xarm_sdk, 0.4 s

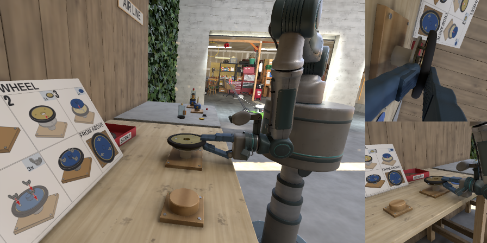R 534 80 901, 91 -42 -3, 3 -2 100, 11. Base. Camera 816 672 1122, -31 -92 -24, -95 31 5
arm.set_servo_cartesian([533.9, 79.7, 901.4, 91.9, -0.5, 65.1])
arm.set_gripper_position(107)
base.move(0.0, 0.0, 0.0)

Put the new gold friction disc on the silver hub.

arm.set_servo_cartesian([533.7, 80.3, 891.0, 91.7, -0.5, 65.1])
arm.set_gripper_position(0)
base.move(0.1, 0.0, 0.0)
